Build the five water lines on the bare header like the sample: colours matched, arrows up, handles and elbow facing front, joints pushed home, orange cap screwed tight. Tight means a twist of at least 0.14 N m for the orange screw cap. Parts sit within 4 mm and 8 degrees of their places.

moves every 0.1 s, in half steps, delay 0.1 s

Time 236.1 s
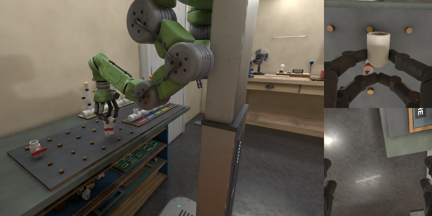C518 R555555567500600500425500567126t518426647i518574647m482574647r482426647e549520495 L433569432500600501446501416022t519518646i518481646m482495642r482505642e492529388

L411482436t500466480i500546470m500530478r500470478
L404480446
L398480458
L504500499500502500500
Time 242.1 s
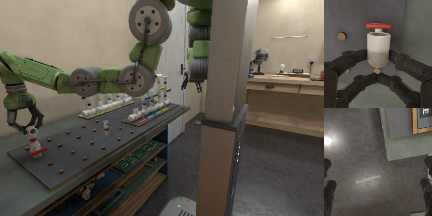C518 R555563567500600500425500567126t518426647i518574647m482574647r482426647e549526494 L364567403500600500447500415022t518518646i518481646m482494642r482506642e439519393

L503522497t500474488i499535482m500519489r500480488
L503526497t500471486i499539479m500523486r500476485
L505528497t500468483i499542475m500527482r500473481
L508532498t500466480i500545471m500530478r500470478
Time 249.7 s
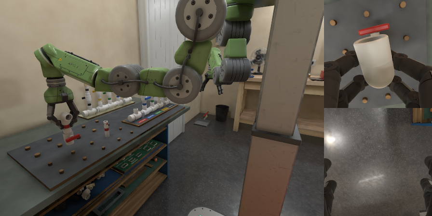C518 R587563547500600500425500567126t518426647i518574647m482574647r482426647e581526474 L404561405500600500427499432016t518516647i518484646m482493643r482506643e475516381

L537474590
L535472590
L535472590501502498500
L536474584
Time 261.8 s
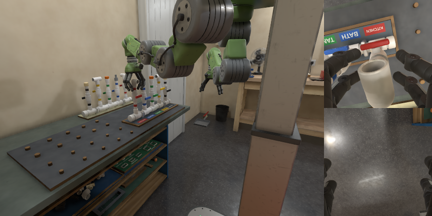C518 R587563547500600500425500567126t518426647i518574647m482574647r482426647e581526474 L460545494505600494427499431048t519532646i518468647m482469646r482532647e492496432

L548486446
L539488457
L526494471
hold
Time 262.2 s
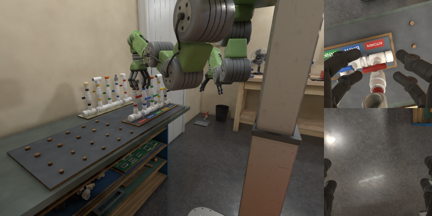C518 R587563547500600500425500567126t518426647i518574647m482574647r482426647e581526474 L469541484504600494427499431048t519532646i518468647m482469646r482532647e499498422

hold
hold
L501498496
hold
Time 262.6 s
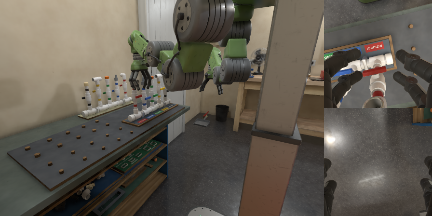C518 R587563547500600500425500567126t518426647i518574647m482574647r482426647e581526474 L470542484505600493427499431048t519532646i518468647m482469646r482532647e500497420

hold
L501474496t500506500i500494500m500493500r500506500
L496448493t500509500i500491500m500490500r500509500
L480434478
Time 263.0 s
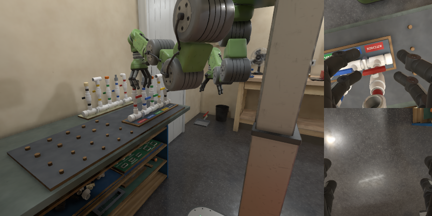C518 R587563547500600500425500567126t518426647i518574647m482574647r482426647e581526474 L470538483505600493427499431054t519535646i518465647m482466646r482534647e500496420

L462446458r500505500
L446470442502500500500
L437496430
L433516424
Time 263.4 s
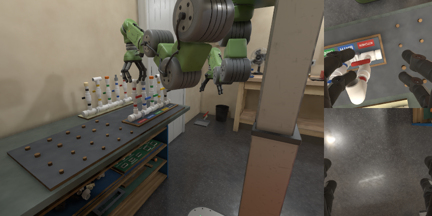C518 R587563547500600500425500567126t518426647i518574647m482574647r482426647e581526474 L461530475505600494427500431065t519541646i518459647m482459646r482541647e497488416

L436522426498500500500
L441530431
L448534441
L464540458
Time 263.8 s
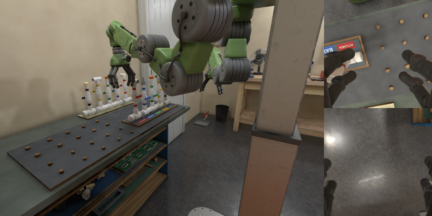C518 R587563547500600500425500567126t518426647i518574647m482574647r482426647e581526474 L448535460505600493427499431066t519541646i518459647m482459646r482541647e493493408

L479540476
L493528487
hold
hold
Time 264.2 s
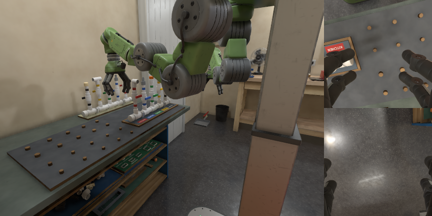C518 R587563547500600500425500567126t518426647i518574647m482574647r482426647e581526474 L444542456506600493427499431066t519541646i518459647m482459646r482541647e491500405

hold
hold
hold
hold
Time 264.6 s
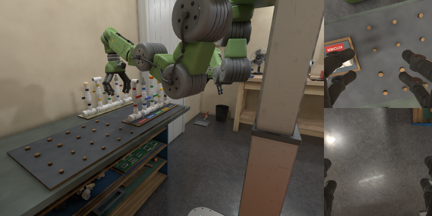C518 R587563547500600500425500567126t518426647i518574647m482574647r482426647e581526474 L444542456505600493427499431066t519541646i518459647m482459646r482541647e491500405

hold
hold
hold
hold
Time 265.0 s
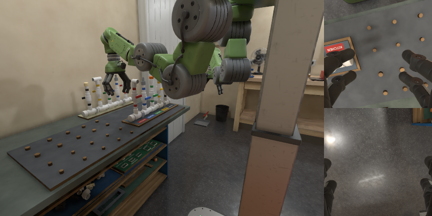C518 R587563547500600500425500567126t518426647i518574647m482574647r482426647e581526474 L444542456505600493427499431066t519541646i518459647m482459646r482541647e491500405

done
